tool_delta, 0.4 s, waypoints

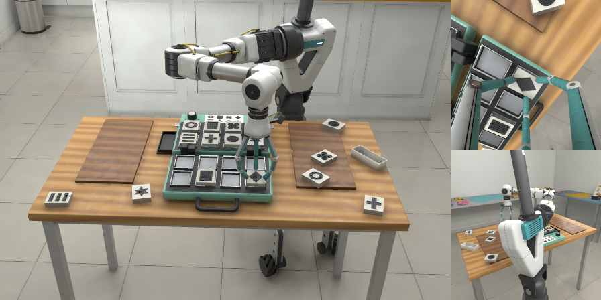R 96 900 1299, 0 100 0, -4 0 -100, 52, tips 0 -33 200, 27 16 199, -28 16 199. Base. Camera 976, 0 53 85, 100 0 0

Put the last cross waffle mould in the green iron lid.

R524504479500500501505t500498500i503502500m498501500 B500500500
